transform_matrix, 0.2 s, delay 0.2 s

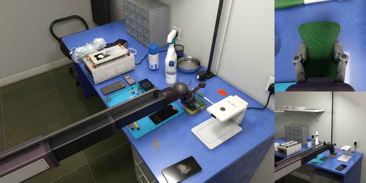R 1074 -16 18, 58 0 -81, 0 -100 0, 41. Camera 486 -545 791, 33 68 -66, 86 -50 -8
matrix: 0.814 -0.001 0.581 1.074 0.000 -1.000 -0.002 -0.016 0.581 0.002 -0.814 0.018; gripper: 0.041

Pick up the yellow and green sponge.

matrix: 0.819 -0.002 0.574 1.075 0.001 -1.000 -0.004 -0.016 0.574 0.003 -0.819 0.016; gripper: 0.039
